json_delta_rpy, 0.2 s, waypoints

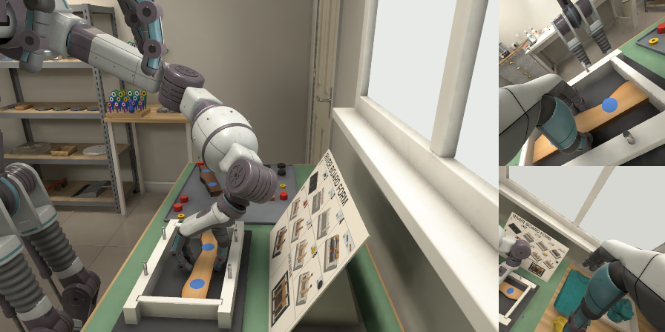R 498 -461 532, 0 0 -100, 100 0 0, 119, tips 21 -14 152, 30 130 154, 6 130 155. L 551 -183 45, 0 -1 -100, 100 -1 0, 43, tips 21 -26 153, 34 -88 155, 9 -89 154. Base. Camera 699 -873 561, -5 93 -36, 100 5 -1

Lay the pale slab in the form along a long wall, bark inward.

{"right": {"position": {"x": 0.1, "y": -0.1, "z": 0.4}, "thumb": {"thumb_x": 0.0, "thumb_y": 0.1, "thumb_z": 0.0}}, "left": {"position": {"x": 1.0, "y": 0.1, "z": -1.0}, "rotation": {"roll": 0.0, "pitch": -0.1, "yaw": 0.0}, "grip": 0.29, "thumb": {"thumb_x": 0.0, "thumb_y": -2.5, "thumb_z": -0.5}, "index": {"index_x": 0.0, "index_y": 1.4, "index_z": -0.9}, "middle": {"middle_x": -0.5, "middle_y": 1.4, "middle_z": -0.5}}, "base": {"forward": 0.0, "left": 0.1, "turn_left": 0.0}}
